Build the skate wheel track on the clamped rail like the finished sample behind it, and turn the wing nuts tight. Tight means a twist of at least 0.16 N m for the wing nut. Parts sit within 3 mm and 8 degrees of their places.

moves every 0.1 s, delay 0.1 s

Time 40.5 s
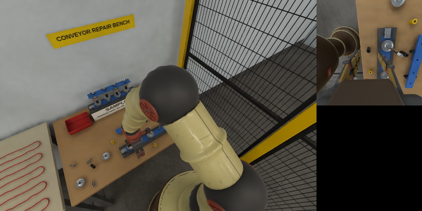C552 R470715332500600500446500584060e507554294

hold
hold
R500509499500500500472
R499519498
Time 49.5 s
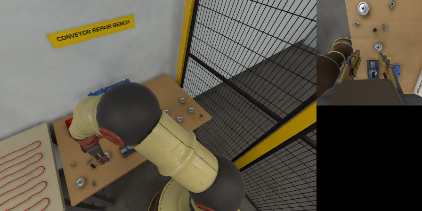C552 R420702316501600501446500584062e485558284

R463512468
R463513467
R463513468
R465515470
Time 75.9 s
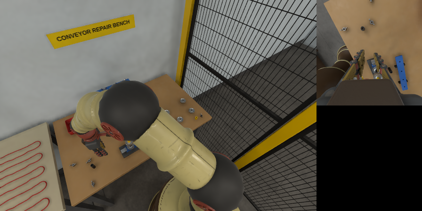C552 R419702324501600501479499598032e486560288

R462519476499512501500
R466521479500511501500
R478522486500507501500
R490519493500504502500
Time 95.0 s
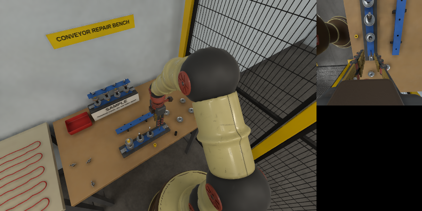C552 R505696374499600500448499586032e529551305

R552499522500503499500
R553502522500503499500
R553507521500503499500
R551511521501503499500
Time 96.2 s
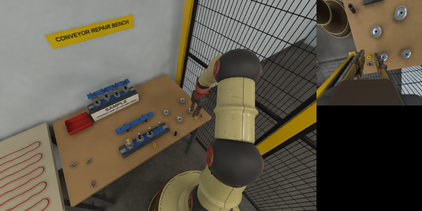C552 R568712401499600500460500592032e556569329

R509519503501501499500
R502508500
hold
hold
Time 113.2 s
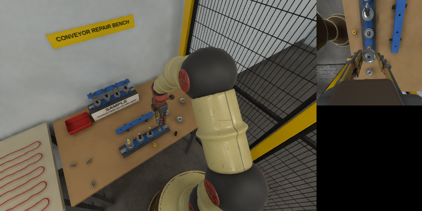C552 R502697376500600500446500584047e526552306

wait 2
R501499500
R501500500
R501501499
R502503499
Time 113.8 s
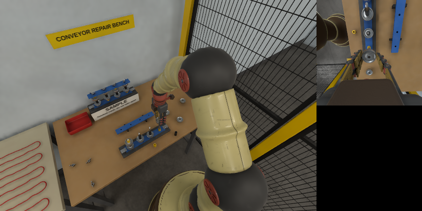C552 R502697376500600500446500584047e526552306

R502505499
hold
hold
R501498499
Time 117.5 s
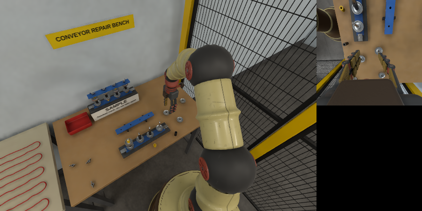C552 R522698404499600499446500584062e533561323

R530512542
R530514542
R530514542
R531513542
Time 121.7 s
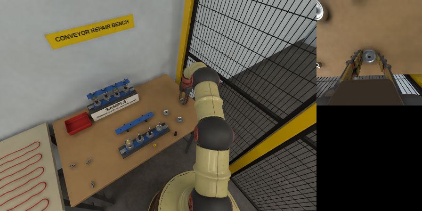C552 R552732444500600500446500584047e547602356

hold
R499495499
R499483499
R498469497
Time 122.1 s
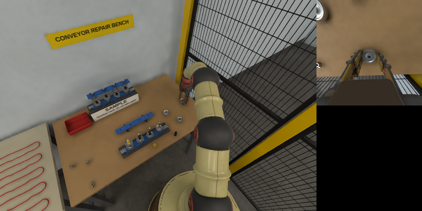C552 R552731444500600500446500584047e547601355

R492459488
R483457478
R474463468
R469471462
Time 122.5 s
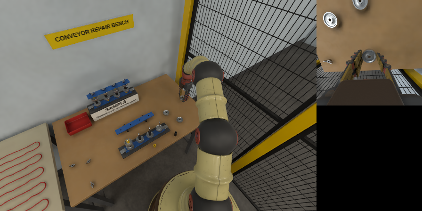C552 R548717439500600501446499584047e545590349

R467476459
R466477459
R467477459
R467476459
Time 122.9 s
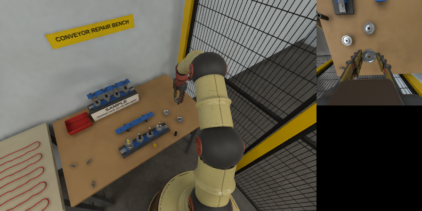C552 R535706423500600501446499584047e538574338

R467476458
R466477458
R466481457
R465486457
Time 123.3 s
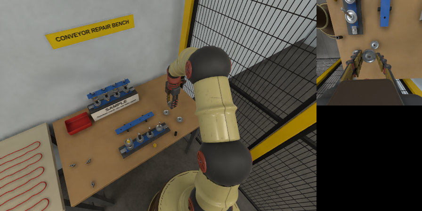C552 R519696404500600501446499584047e531559320

R465492456
R465496456
R465498456
R465498456
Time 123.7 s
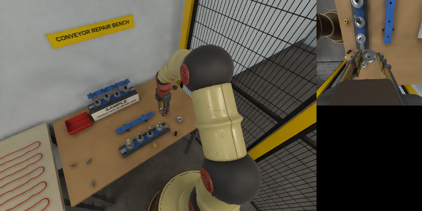C552 R504693386500600501446499584047e526553309

R466499456
R468501459
R475506468
R484510479
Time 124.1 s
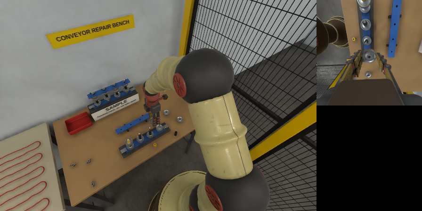C552 R491693371500600501446499584047e522551301

R493508490
hold
hold
hold
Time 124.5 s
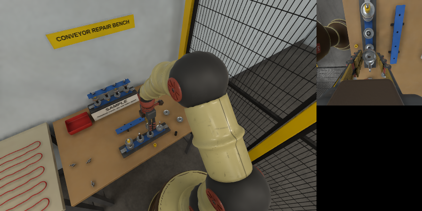C552 R487697365500600500446500584047e520551301

hold
hold
R502498500
hold
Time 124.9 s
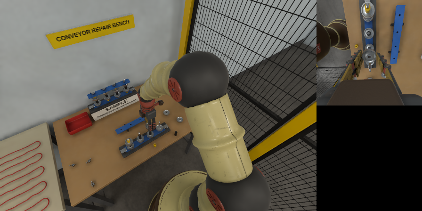C552 R487697365500600500446500584047e520551301

hold
hold
R502499499
hold
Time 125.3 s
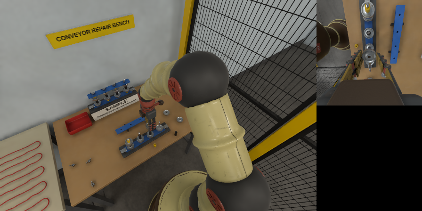C552 R487697365500600500446500584047e520551301

R502500500
R501501500
R501504499
R501505499
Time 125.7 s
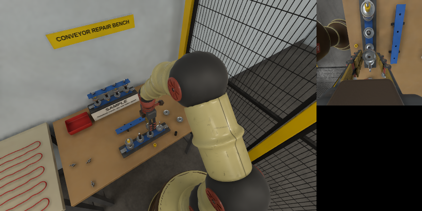C552 R487698365500600500446500584047e520552301

hold
hold
R502498499
hold
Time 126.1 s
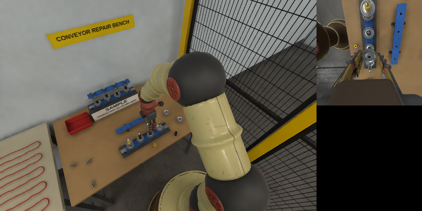C552 R487699365500600500446499584047e520552302

hold
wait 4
R502507499
R502516499
R502523498
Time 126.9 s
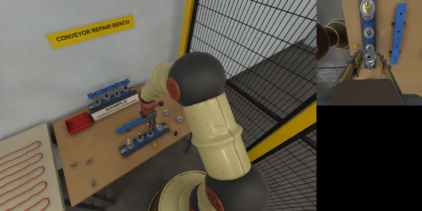C552 R487701366500600501446499584047e519554304

R502525498
R502521498
R502514498
R502507498
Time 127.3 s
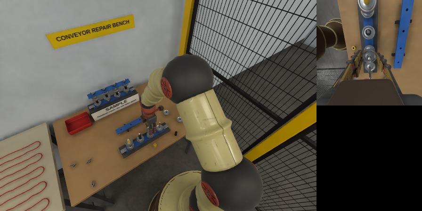C552 R487711365500600500446500584047e517558309

hold
hold
R502500498500500500515
R502500498500500500513
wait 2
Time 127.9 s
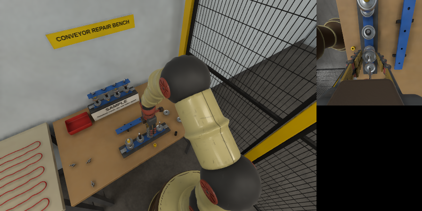C552 R487712366499600501446499584047e516559309

hold
hold
Re496501507
hold
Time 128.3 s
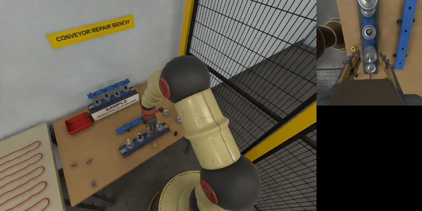C552 R487713365500600500446499584060e516559310

R501492500
R501480500
R502469499
R502464497
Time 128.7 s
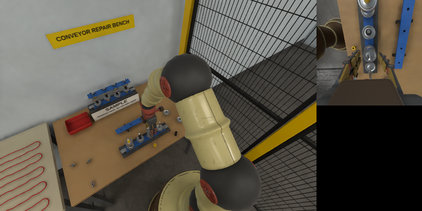C552 R487707365500600501446499584060e518555305

R503469494499503500500
R505478491499510499500
R507488487499515499500
R509494484500517500500
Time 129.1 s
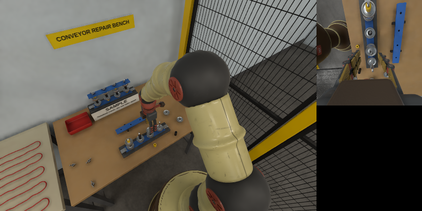C552 R489696363500600500454500589060e521549298

R510498482500517500500
R510499481500517500500
R509501482500517500500
R509504483499517500500
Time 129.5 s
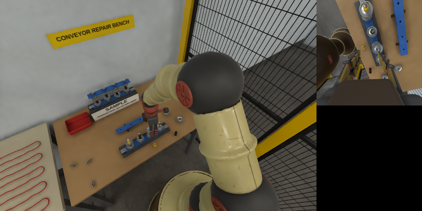C552 R492696355500600501478499598060e524547293

R508508485499517500500
R507511489500517500500
R505514492500517500500
R504516494500517500500
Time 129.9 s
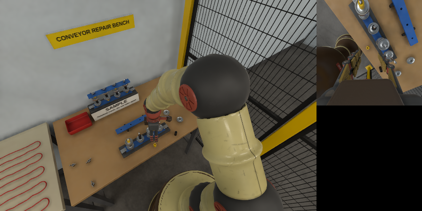C552 R495700350500600500503500600060e524548294

R502517497500517500500
R501518499500517500500
R501518499500517500500
R502517499500517500500
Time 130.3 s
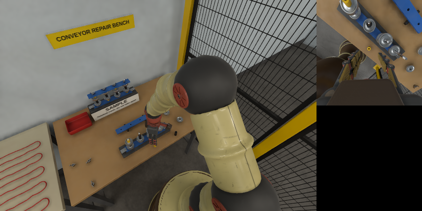C552 R495708349500600500526500597060e522551298

R502517499500514500500
R502518499500508500500
R501514500501503501500
R501506500501501501500
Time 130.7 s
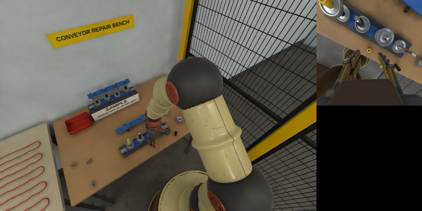C552 R495717349500600500545500589060e518557304

hold
hold
hold
R501509499500500500472
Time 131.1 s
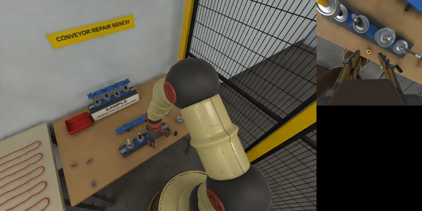C552 R495718349500600500545500589060e518557304

R501519498
R501524497
R501522499
R502519499
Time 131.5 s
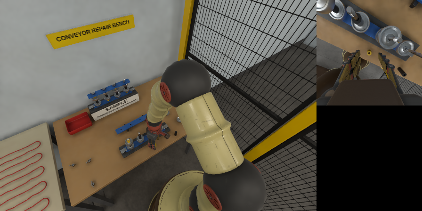C552 R495725349500600500545500589060e516561309

R502513499
R501506499
hold
hold
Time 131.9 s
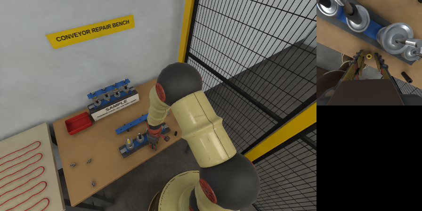C552 R495732348500600500545500589032e514566313

hold
R501499499500500500476
hold
hold
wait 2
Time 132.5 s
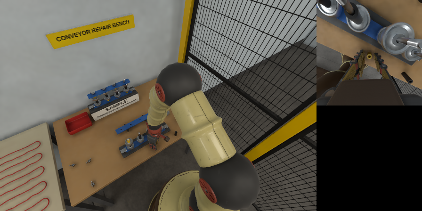C552 R495732348500600500545500589031e514566313

hold
hold
hold
hold
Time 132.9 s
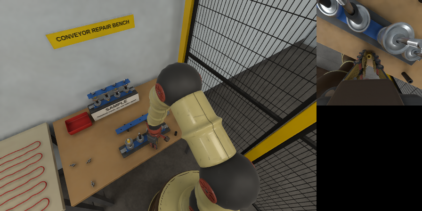C552 R495732348500600500545500589016e514566313

hold
R501491500
R501479500
R501470500500498500500
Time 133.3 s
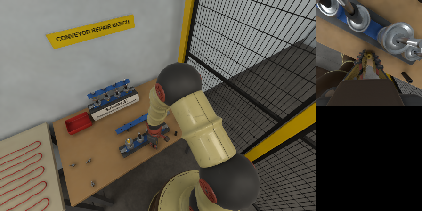C552 R495730348500600500545500589016e515563310

R501468499500494500500
R501470499500489500500
R501473499499485500500
R501474500499483500500
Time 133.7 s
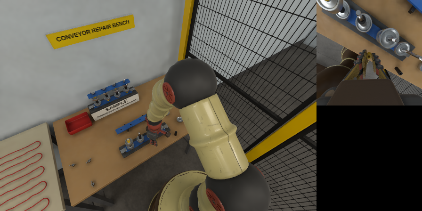C552 R495717348500600501534499594016e519555302

R501474500500482500500
R501473500500482500500
R501473499500482500500
R500473501500482500500
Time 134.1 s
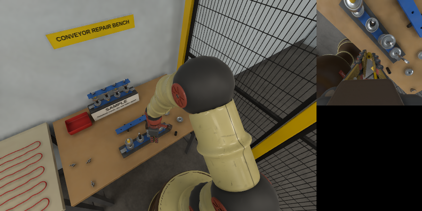C552 R495706348500600500508500600016e523549294

R500474501499482500500
R498477505499483500500
R496480512500483500500
R493486518500482500500
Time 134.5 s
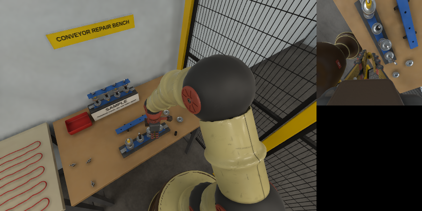C552 R494697350500600500485500599016e525546291

R491493521500482500500
R490499522500482500500
R490500522501482500500
R492503520501485501500
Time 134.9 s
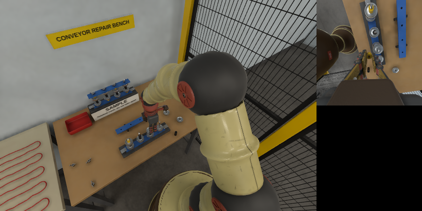C552 R490694359501600499456501590016e522548296

R494507516500491501500
R496508511500496501500
R499504505501498500500
hold
